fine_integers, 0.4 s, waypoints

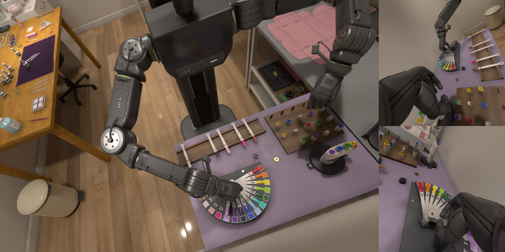R 547 -60 55, -14 8 -99, 57 82 -1, 0, tips 14 29 91, 15 47 92, 5 36 58, -8 34 52, -18 33 47. L 417 283 210, 0 0 -100, -59 80 0, 7, tips 14 -25 91, 15 -53 92, 6 -36 63, -8 -34 55, -18 -33 50. Base. Camera 684 -107 809, -51 -2 -86, 30 93 -20
54748,-6036,5537,-8868,-28522,-570,0,1443,2919,9083,1537,4697,9213,500,3638,5846,-797,3448,5182,-1826,3310,4689,41657,28282,21024,-9806,29823,-36,655,1438,-2543,9070,1464,-5291,9216,563,-3625,6251,-786,-3376,5500,-1827,-3316,5017,0,0,0

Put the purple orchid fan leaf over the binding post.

54759,-6011,4175,-8741,-28436,-603,44,1469,3143,9046,1532,4463,9099,486,3633,5916,-799,3455,5176,-1815,3311,4679,41676,28272,21019,-9806,29823,-28,633,1443,-2550,9070,1440,-5284,9207,561,-3632,6223,-785,-3374,5454,-1817,-3317,4950,-3,-4,2
